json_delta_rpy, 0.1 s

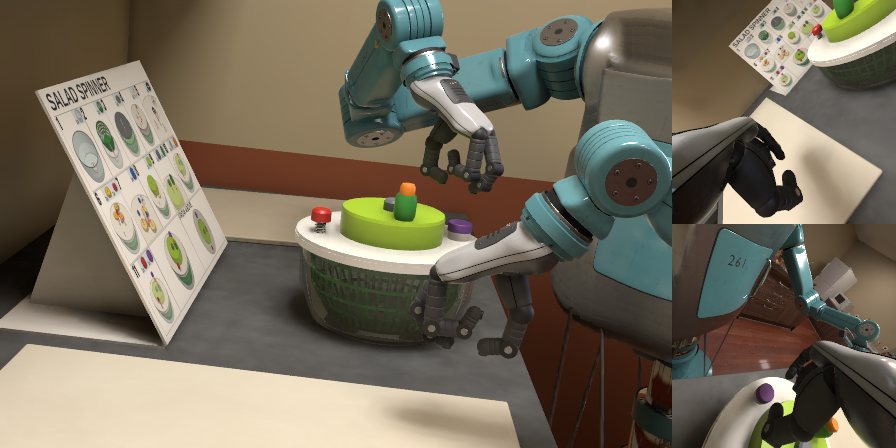R 341 -179 172, 0 0 -100, 5 100 0, 25, tips 16 19 107, 17 74 108, 6 43 74. L 572 47 86, 0 0 -100, -57 82 0, 10, tips 18 -29 107, 18 -65 108, 7 -44 74. Base. Camera 1218 541 402, -67 -70 -25, -74 66 11

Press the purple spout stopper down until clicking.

{"right": {"position": {"x": 2.0, "y": -23.1, "z": 5.1}, "grip": 0.25}}
